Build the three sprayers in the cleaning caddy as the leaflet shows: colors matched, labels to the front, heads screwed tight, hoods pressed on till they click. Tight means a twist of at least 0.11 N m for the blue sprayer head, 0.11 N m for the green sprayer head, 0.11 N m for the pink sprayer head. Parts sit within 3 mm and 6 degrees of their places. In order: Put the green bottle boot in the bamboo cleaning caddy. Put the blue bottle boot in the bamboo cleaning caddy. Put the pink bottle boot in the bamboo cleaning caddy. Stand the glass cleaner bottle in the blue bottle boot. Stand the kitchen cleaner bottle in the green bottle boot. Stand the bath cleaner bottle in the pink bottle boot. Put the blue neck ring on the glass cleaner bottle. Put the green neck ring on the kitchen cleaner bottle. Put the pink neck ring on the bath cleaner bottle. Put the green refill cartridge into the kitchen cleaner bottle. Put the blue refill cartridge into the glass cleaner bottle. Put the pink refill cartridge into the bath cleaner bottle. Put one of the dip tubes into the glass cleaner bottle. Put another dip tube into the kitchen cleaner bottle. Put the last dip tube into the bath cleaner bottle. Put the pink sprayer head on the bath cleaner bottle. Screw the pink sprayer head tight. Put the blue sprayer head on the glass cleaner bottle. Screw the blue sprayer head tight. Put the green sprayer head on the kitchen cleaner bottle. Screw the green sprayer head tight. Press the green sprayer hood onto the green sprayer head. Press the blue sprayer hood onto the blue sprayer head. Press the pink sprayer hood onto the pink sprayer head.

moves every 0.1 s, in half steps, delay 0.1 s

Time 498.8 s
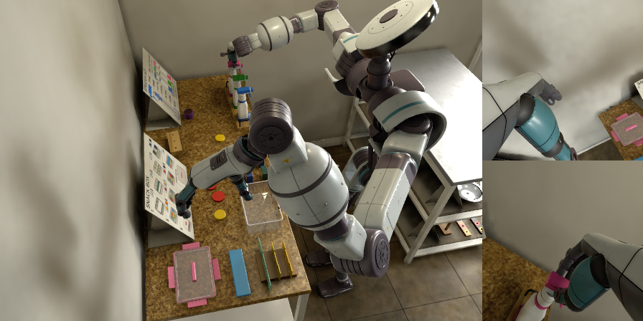C547 R483790701495597524481475595022t522538653i533581654m509581654e601724695 L483676380500600500598500521119t521514652i530370654m506370654e569715369

R498502512487500496500
R498502512475500494500
R498502510468500495500
R498502510468500495500
R501504506478500496500
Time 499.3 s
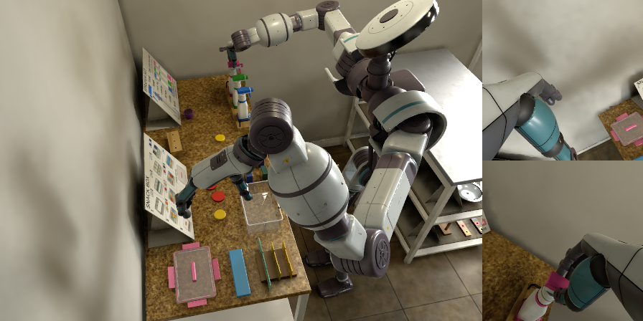C547 R483791703498599510480490598022t522538653i533581654m509581654e602725695 L483676380500600500598500521119t521514652i530370654m506370654e569715369

R502506500
R502506498
R502506498
R502506500
R502506500
